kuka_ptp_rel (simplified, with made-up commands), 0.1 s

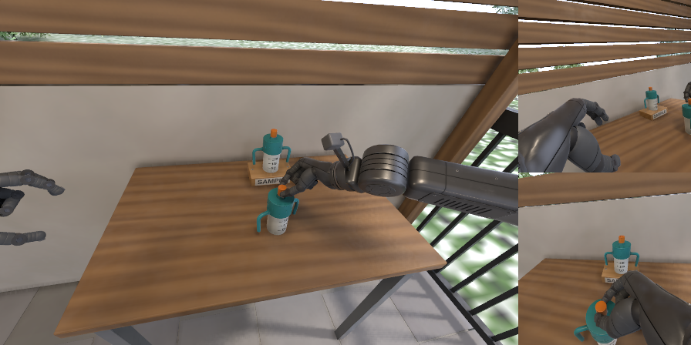R joints 124 77 -112 129 66 -42 93, 481 -211 151, 16 63 -76, 97 -26 0, 6, tips 16 32 124, 15 62 125, 7 45 63, -10 43 56, -22 41 51. L joints 67 88 -53 122 122 -23 -1, 470 236 215, 25 -67 -70, -82 25 -52, 60, tips 15 -10 124, 24 -84 125, 7 -84 125, -10 -40 66, -21 -39 59. Torso joints 193. Camera 153 -27 489, 74 -26 -62, -30 -95 5

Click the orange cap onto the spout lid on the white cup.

R: PTP_REL {A1 -0.47, A2 0.16, A3 -0.20, A4 0.00, A5 -0.60, A6 0.42, A7 0.10}
R: GRIP(0.0)
R: SET_thumb({thumb_x 1.0, thumb_y 10.0, thumb_z -5.0})
R: SET_index({index_x 2.0, index_y -9.0, index_z -5.0})
L: GRIP(59.2)
